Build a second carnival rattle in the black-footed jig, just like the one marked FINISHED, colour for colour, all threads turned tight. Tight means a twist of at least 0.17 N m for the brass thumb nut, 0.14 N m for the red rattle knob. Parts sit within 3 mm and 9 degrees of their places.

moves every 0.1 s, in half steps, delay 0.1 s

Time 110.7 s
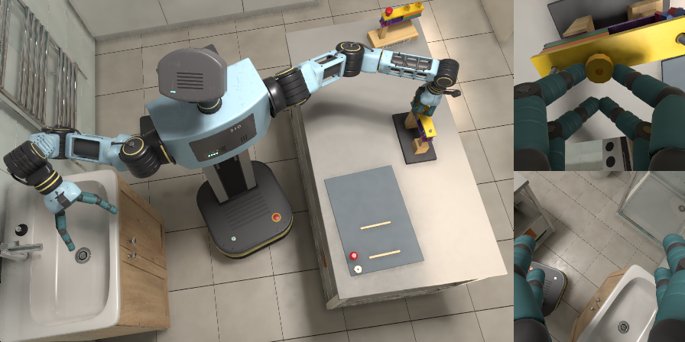C568 R376760316543573448431490428111t519434631i519566631m481566631r481434631e331781385 L622854443492600501488500401020t518518631i519482631m481493630r481506630e552801461

L498512499
L498512499
L498510499
hold
L500498500t500495499i500508498m500506498r500494498
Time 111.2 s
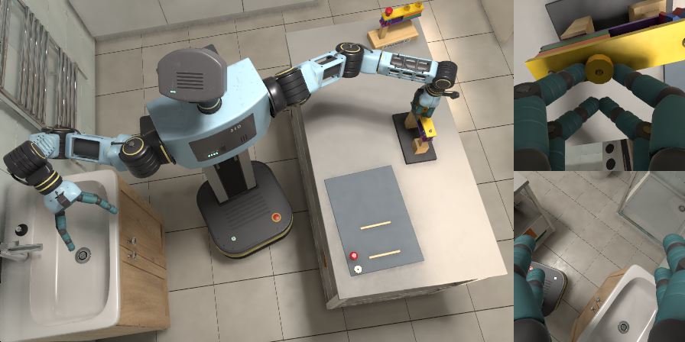C568 R376760316543573448431490428111t519434631i519566631m481566631r481434631e331781385 L621857443492600501488500401019t518517631i519482631m481493630r481506630e552802460

Lt500495498m500507497r500493497
hold
hold
hold
hold
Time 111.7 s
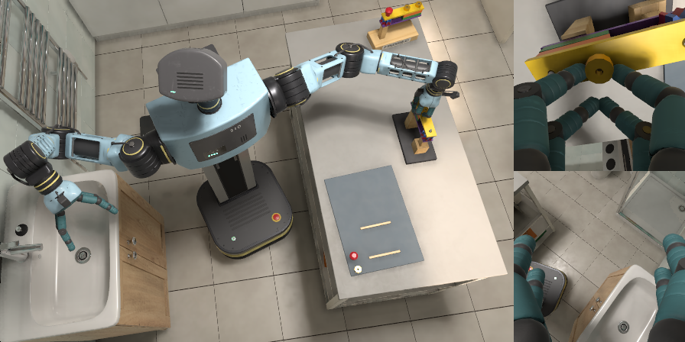C568 R376760316543573448431490428111t519434631i519566631m481566631r481434631e331781385 L622856443492600501488500401019t518517630i519482631m481494630r481506630e552802461

L499500502500524500500t500496499i500506498m500504498r500495498
L500500506500554500500
L503500511500588500500
L509500515500612500500
L511500513500626500500i500508498m500505498
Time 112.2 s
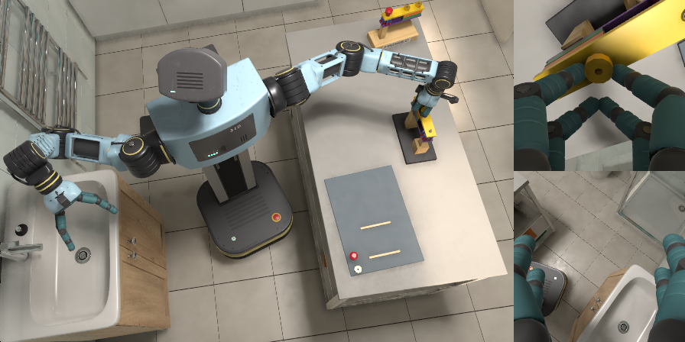C568 R376760316543573448431490428111t519434631i519566631m481566631r481434631e331781385 L622856445494600505444500417019t518517630i519482631m481493630r481506630e552800461

L514498510502630501500t500496499i500509497m500507497r500493497e504476509
L517498507502630501500t500495498i500511496m500508496r500492496e504476509
L518500503500632500500t500494498i500512496m500510496r500490495e504480507
L519500499500632500500t500493498i500513496m500511495r500489495e503486505
L518500494500632500500t500492497i500515495m500512494r500488494e500500500
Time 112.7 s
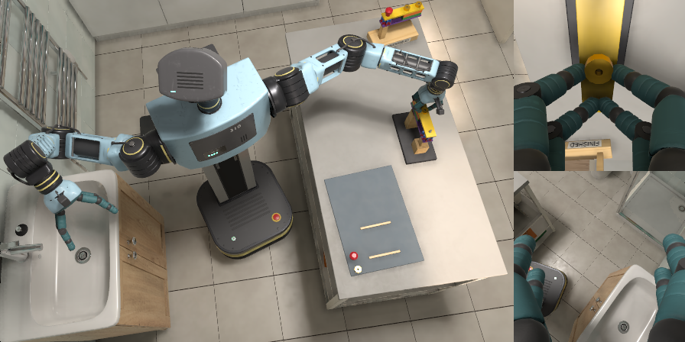C568 R376759316543573448431490428111t519434631i519566631m481566631r481434631e331781384 L626856447501600508400501505019t518517630i519482631m481494630r481506630e553796463

L517500492500632500500e501504498
L516500488500632500500i500514495
L512500485500630500500
L509500482500630500500
L505500481500632500500e501506498
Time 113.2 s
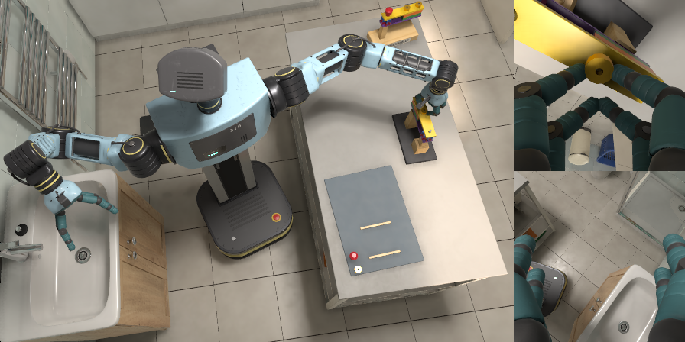C568 R376760316543573448431490428111t519434631i519566631m481566631r481434631e331781385 L630856444508600503453501588018t518516630i519482631m481494630r481505630e553796463

L501500480500632500500
L497502481500632500500
L494502482500632500500
L490502485500632500500
L487500486500630500500
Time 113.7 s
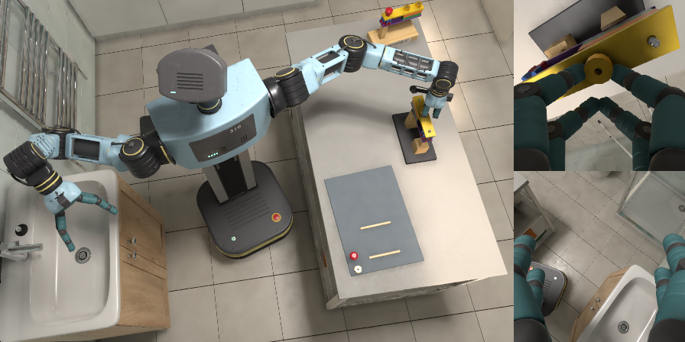C568 R376760316543573448431490428111t519434631i519566631m481566631r481434631e331781385 L630856439507600495552501585018t518516630i519482631m481494630r481505630e553796463

L482500489501630498500
L482500491500628500500e496506499
L481500495500614500500e498504499
L484500498500590500500
L490500499500556500500
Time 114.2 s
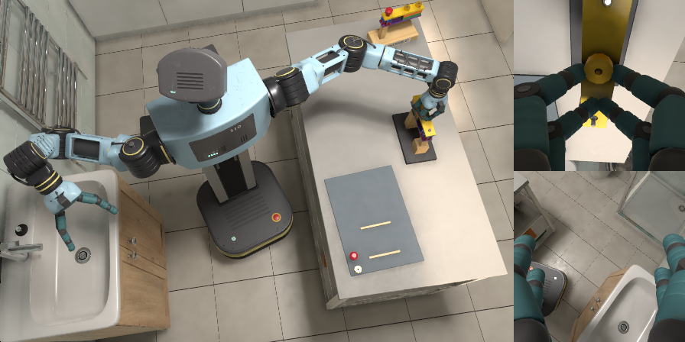C568 R376760316543573448431490428111t519434631i519566631m481566631r481434631e331781385 L627857437501600492600500510018t518516630i519482631m481494630r481505630e553796463

hold
hold
Lt500494499i500513495m500510495r500489495
Lt500493498i500515494m500512494r500488494
Lt500494498i500511496m500509496r500491495
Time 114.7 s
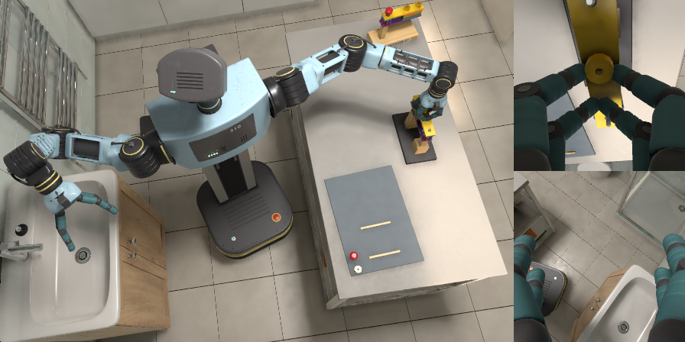C568 R376760316543573448431490428111t519434631i519566631m481566631r481434631e331781385 L626857437500600492600500498018t518517630i519483630m481494630r481505630e553796463

L500500500500494500500t500497499i500503499m500503499r500497499
L500500500500484500500t500500499i500498500m500499500r500501500
L504496501500464500500t500502500i500496500m500497500r500503500
L508494502500438500500t500504500i500495500m500495500r500505500
L511490505500408500500t500507500i500493500m500486500r500514500
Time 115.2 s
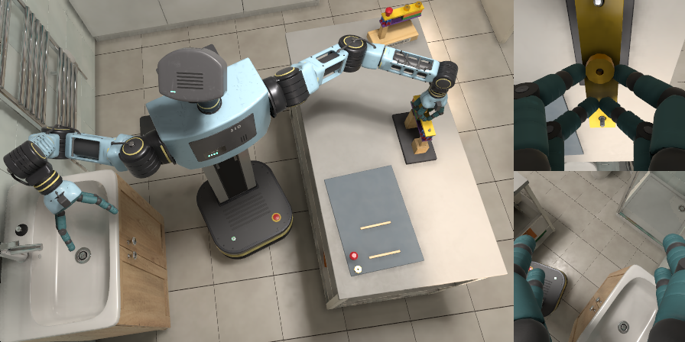C568 R376760316543573448431490428111t519434631i519566631m481566631r481434631e331781385 L627856438501600492598500519025t518520630i519479631m481491630r481509630e553796462

L514490508500382500500t500508501i500498501m500487501r500513501
L514488510500368500500t500504501r500510501e498504499
L513490512500364500500t500498500i500501500m500495500r500505500e498504499
L510492515501364498500t500496500e498506499
L506494518501362498500e499510498
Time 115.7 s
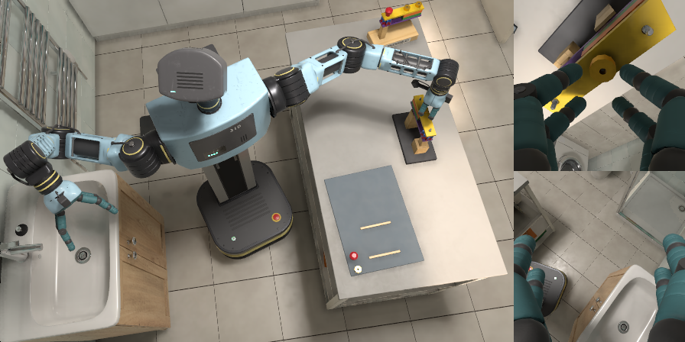C568 R376760316543573448431490428111t519434631i519566631m481566631r481434631e331781385 L630854441507600497538500593031t518524631i519477631m481478631r481522631e552798462

L501492521500362500500m500499500r500501500e497510497
L497488520500362500500e499510496
L491490518500362500500e499510496
L488494515500362500500
L484498512500362500500
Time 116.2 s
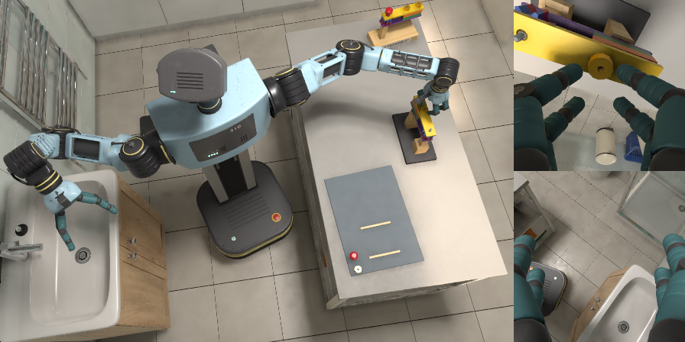C568 R376760316543573448431490428111t519434631i519566631m481566631r481434631e331781385 L629852445507600505435501576029t518523631i519477631m481477631r481523631e552801461

L483500510502364501500
L480500507502364501500
L479500503500362500500
L478498496500362500500e500520485
L479500492500362500500e500520484
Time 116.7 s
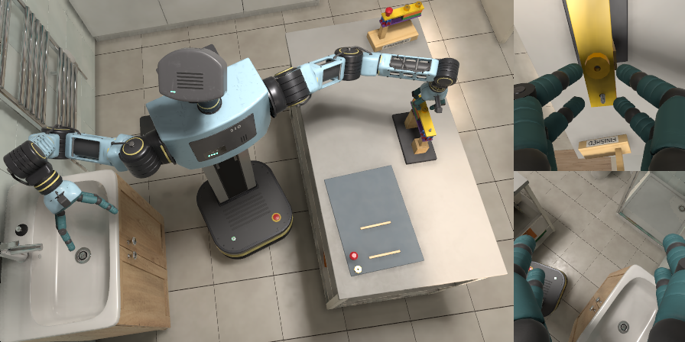C568 R376760316543573448431490428111t519434631i519566631m481566631r481434631e331781385 L625852447498600508402500479029t518523631i519477631m481477631r481523631e552805458

L482500489502364501500e501520482
L485498486502362501500e500524475
L488498482502362501500e501526473
L491500481500362500500e499526471
L495506480500364500500e500528469
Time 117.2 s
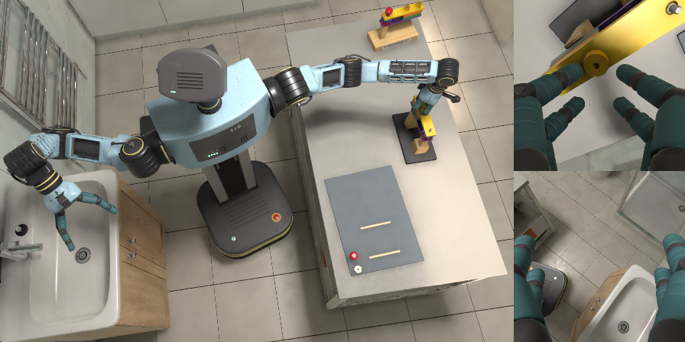C568 R376760316543573448431490428111t519434631i519566631m481566631r481434631e331781385 L622852443492600502473500404029t518523631i519477631m481477631r481523631e552811453

L497510479500364500500e499528465
L504510478502364501500e501526463
L507506481502366501500
L508502486500388500500
L507500489500414500500
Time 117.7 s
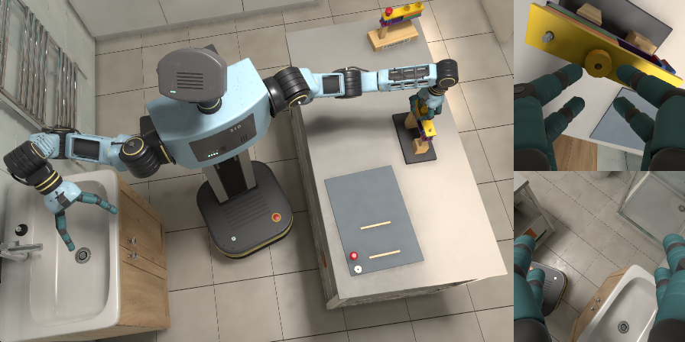C568 R376760316543573448431490428111t519434631i519566631m481566631r481434631e331781385 L623854439494600494569500428029t518523631i519477631m481477631r481523631e552817445

L503500495500450500500
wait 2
L500498500
hold
Lt500495500i500505500m500504500r500495500
L501496502
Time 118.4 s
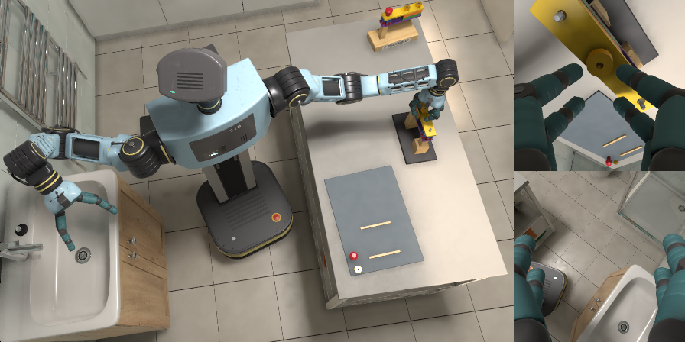C568 R376760316543573448431490428111t519434631i519566631m481566631r481434631e331781385 L624854438495600493583500445029t518523631i519477631m481477631r481522631e552817442

L503494505500502500500t500495500m500504500r500495500
Lt500495500i500505500m500504500r500495500
L501498502500504500500t500495500m500504500r500495500
Lt500495500i500504500m500504500r500495500
Lt500495500i500504500m500504500r500495500
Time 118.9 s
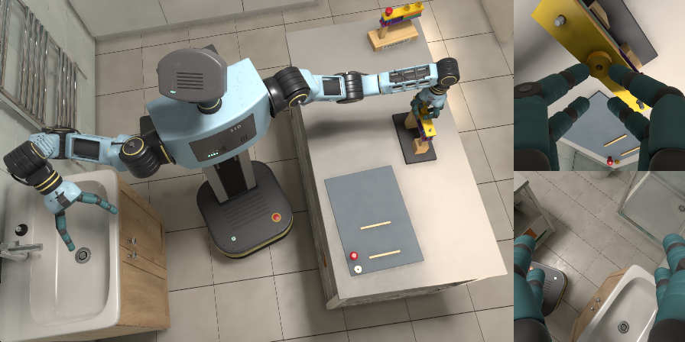C568 R376760316543573448431490428111t519434631i519566631m481566631r481434631e331781385 L624853439495600493582500443014t518514631i519484631m481484631r481515631e553817443

L498500499502502501500t500495500i500505500m500504500r500495500
Lt500494500i500505500m500504500r500495500
L498502501500504500500t500494500i500505500m500504500r500495500
L498502501t500499499i500500499m500504500r500495500
L498504501500506500500i500500499m500504500r500496500
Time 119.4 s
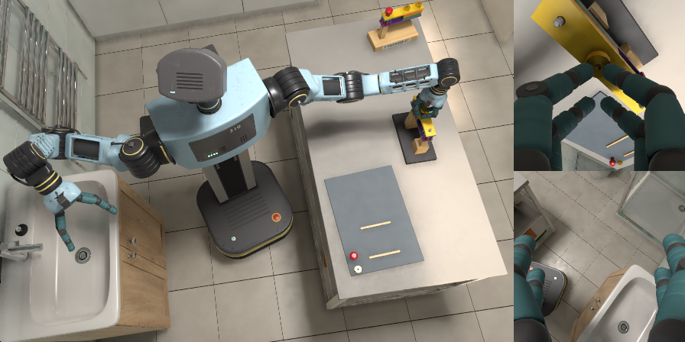C568 R376760316543573448431490428111t519434631i519566631m481566631r481434631e331781385 L624853439495600493581500442007t518510632i519487632m481489631r481508631e553816443

L498504501500512500500m500504500
L495502503500532500500m500504500
L492500506499556502500i500501500m500501500
L491500510499586502500t500495498i500508497m500507496r500491496
L490500514499610502500t500490496i500515494m500514493r500484492e497480534
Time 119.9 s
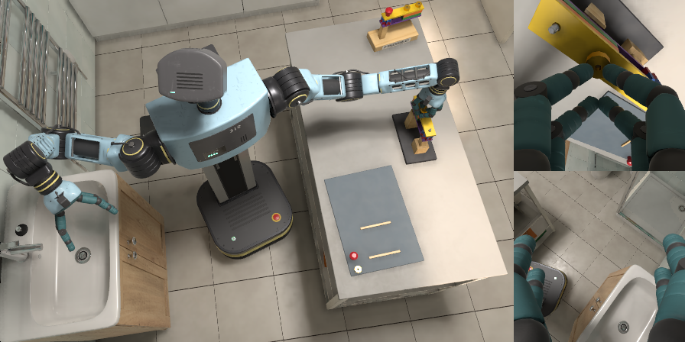C568 R376760316543573448431490428111t519434631i519566631m481566631r481434631e331781385 L623853440493600495564501423007t518511631i519487631m481492631r481506632e553815445

L493502519500626500500t500487494i500520491m500518490r500480489e496476538
L495502519500630500500e496474538
L501502521500630500500
L505502520499630502500
L509502519499630502500
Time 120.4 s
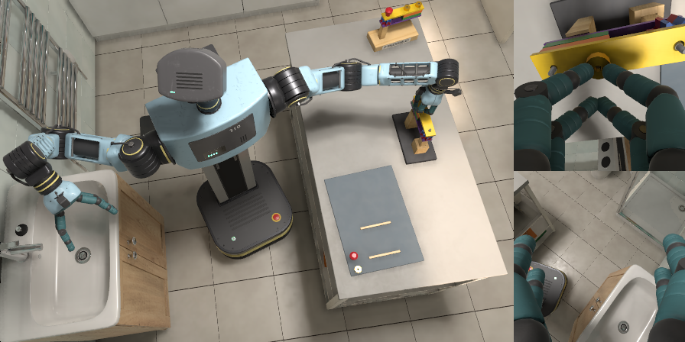C568 R375760316544573448431490428111t519434631i519566631m481566631r481434631e331781385 L622853444492600503472501404007t519510631i519487631m481493630r481504631e552810453

L512502518499630502500
L515502514500630500500
L518502511500630500500
L521502506500632500500
L522502502500632500500e501476519
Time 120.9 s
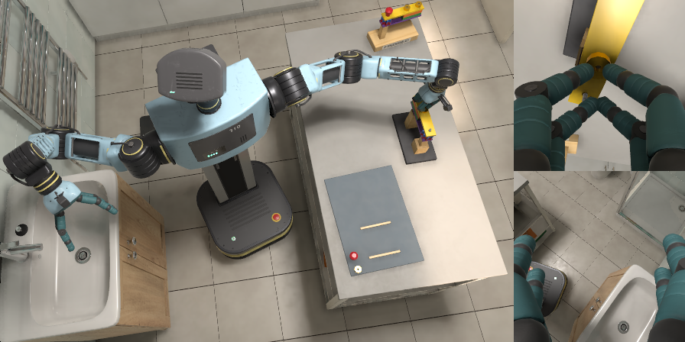C568 R375760316544573448431490428111t519434631i519566631m481566631r481434631e331781385 L625853447498600508403500474007t519510631i519487631m481493630r481504631e552805458

L521502499500630500500e502476517
L520502495500630500500
L519502491500630500500
L516502486500630500500
L513502483500630500500
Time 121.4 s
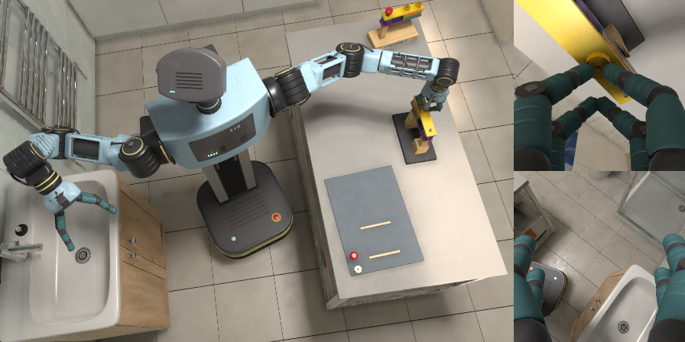C568 R375760316544573448431490428111t519434631i519566631m481566631r481434631e331781385 L630853446506600506428500570007t519511631i519487631m481493630r481504631e552800461

L509502480500632500500
L506502479500632500500
L501502480500630500500e500486506
L497502481498630499500e500486506
L494502482498630499500e498488506
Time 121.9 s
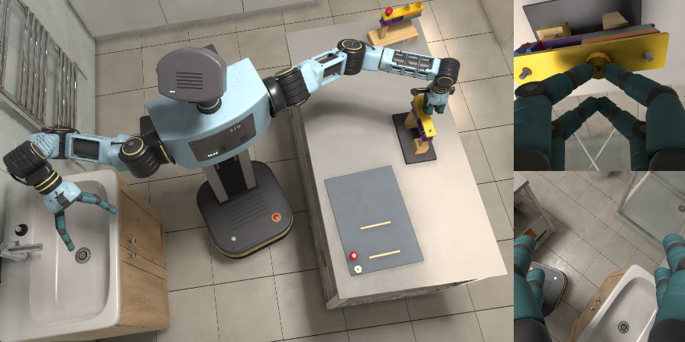C568 R375760316543573448431490428111t519434631i519566631m481566631r481434631e331781385 L631853442508600498523500597007t519510631i519487631m481493630r481504631e553798462

L490502483498630499500e501490504
L488502484501628498500
L487502488501612498500
L487502493500590500500
L491502496500556500500
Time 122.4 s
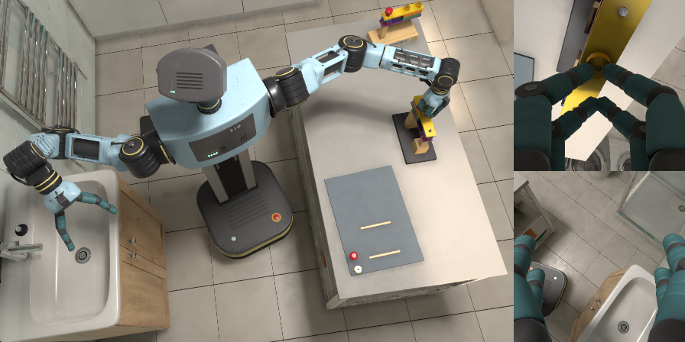C568 R375760316543573448431490428111t519434631i519566631m481566631r481434631e331781385 L629853438503600492593500537007t519510631i519487631m481493630r481504631e553796462

hold
hold
hold
hold
L500500500498494499500t500489495i500518492m500515492r500485491
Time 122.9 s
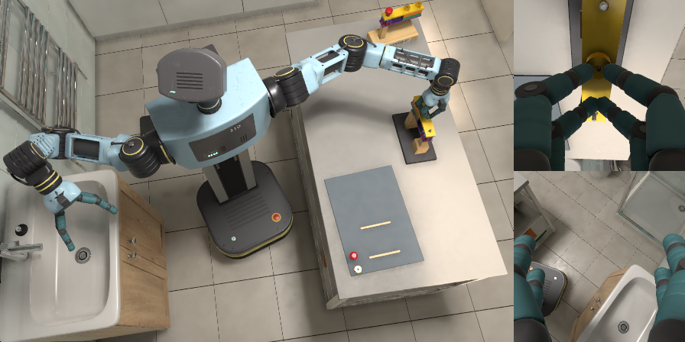C568 R376760316543573448431490428111t519434631i519566631m481566631r481434631e331781385 L628853438502600492598500520007t519510631i519487631m481493630r481504631e553796462

L502500501498484499500t500495498i500509496m500506497r500496496
L506502502500462500500t500503500i500500499m500495500r500508500
L508502502500438500500t500506500i500496500m500491501r500512501
L511500505500406500500t500506500r500510501e502502499
L514500510500382500500t500506501i500495501
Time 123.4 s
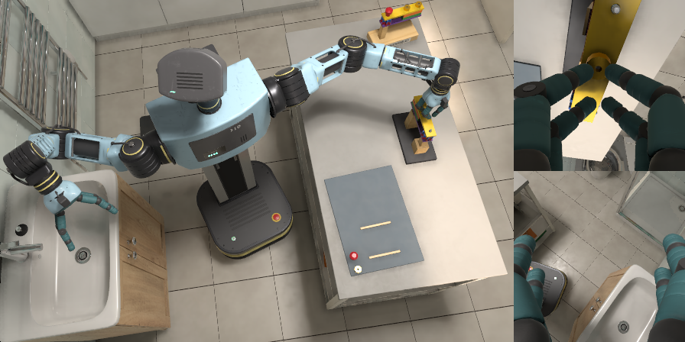C568 R376760316543573448431490428111t519434631i519566631m481566631r481434631e331781385 L629854439504600493585500553014t518515631i519486631m481486631r481513631e553797462

L513500514500368500500t500502500
L510500517500364500500t500499500i500499500
L506498518500362500500t500499500
L501498519500362500500i500501500
L497492520500362500500e499506498
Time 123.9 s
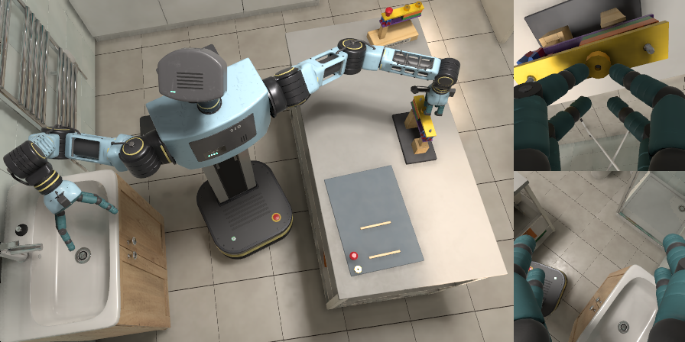C568 R376760316543573448431490428111t519434631i519566631m481566631r481434631e331781385 L631854443508600500495500600017t518517631i519483631m481484631r481516631e553799461

L493488519501364498500
L487490517502364501500
L484494514502362501500
L481498509500362500500
L480500505501362498500e498516491
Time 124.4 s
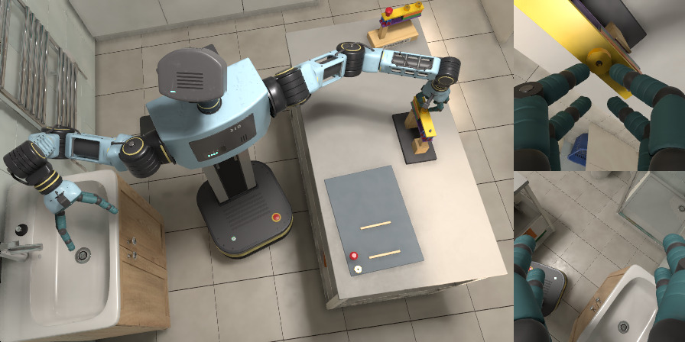C568 R376760316543573448431490428111t519434631i519566631m481566631r481434631e331781385 L629852447504600507410500543017t518517631i519484631m481484631r481516631e552802460

L479500501500362500500e499516489
L478500498502362501500e501516488
L479498492500362500500
L482498489500364500500
L483500485500364500500
